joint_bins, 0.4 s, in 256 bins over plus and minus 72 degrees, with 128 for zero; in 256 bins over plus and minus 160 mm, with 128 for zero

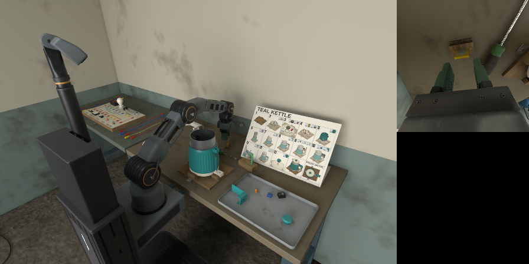R joints 2 50 62 0 69 66, 649 -24 78, 0 0 -100, -93 -37 0, 42. Torso joints 395. Base. Camera -334 -654 736, 67 57 -47, 63 -78 -6

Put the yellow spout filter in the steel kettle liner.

128 130 128 129 126 127 115 128 128 128 128
